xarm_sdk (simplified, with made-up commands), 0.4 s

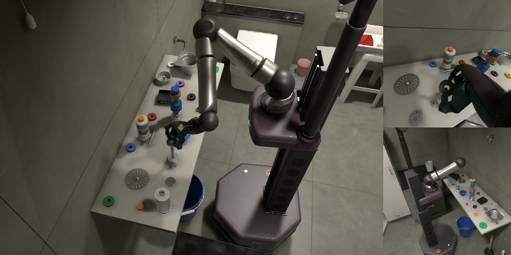R 471 161 967, 32 28 -91, 66 -75 0, 25, tips 16 19 107, 17 74 108, 6 44 65, -10 41 58, -22 41 52. Base. Camera 285 961 2070, 8 -63 -77, -99 -12 0
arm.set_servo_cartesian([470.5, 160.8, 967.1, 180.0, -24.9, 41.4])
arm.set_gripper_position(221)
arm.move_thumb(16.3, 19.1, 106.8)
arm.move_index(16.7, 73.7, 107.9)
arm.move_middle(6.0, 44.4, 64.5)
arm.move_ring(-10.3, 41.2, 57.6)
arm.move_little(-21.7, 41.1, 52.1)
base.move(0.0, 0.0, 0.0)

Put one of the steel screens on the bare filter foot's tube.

arm.set_servo_cartesian([470.8, 159.2, 949.1, 180.0, -24.9, 41.4])
arm.set_gripper_position(85)
arm.move_thumb(17.1, 23.1, 105.7)
arm.move_index(17.4, 69.0, 106.6)
arm.move_middle(6.0, 44.5, 64.5)
arm.move_ring(-10.0, 41.0, 57.9)
arm.move_little(-21.2, 40.7, 52.3)
base.move(-0.1, 0.1, 0.0)
